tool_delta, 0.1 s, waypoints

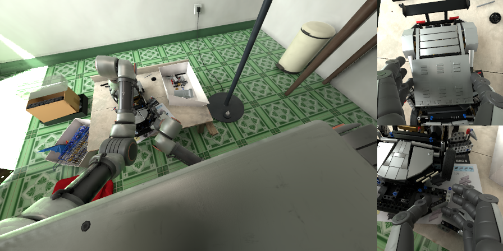R -182 622 382, -47 68 56, 73 -6 68, 38, tips 0 -25 148, 23 30 146, 0 30 146, -23 8 145. L -364 533 531, -20 91 36, 94 8 33, 119, tips 0 66 144, 23 -71 147, 0 -71 147, -23 -57 148. Base. Camera 660, 0 87 49, 100 0 0

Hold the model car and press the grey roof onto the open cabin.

R500500500499501499496t500504499i500500500m500500500r500495498 L498502503500500500486t500485502i500499501m500499501r500522501 B500500500
